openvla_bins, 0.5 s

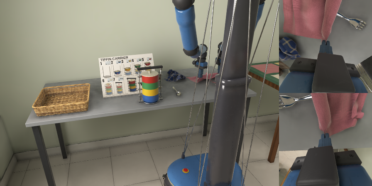R 679 -173 1881, 4 91 42, -33 -38 86, 2. L 494 -139 1813, 4 91 42, 46 35 -82, 2. Base. Camera 715, -4 -91 -42

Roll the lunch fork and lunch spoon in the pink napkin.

125 106 116 129 151 138 9 114 103 130 130 173 149 0 128 128 128
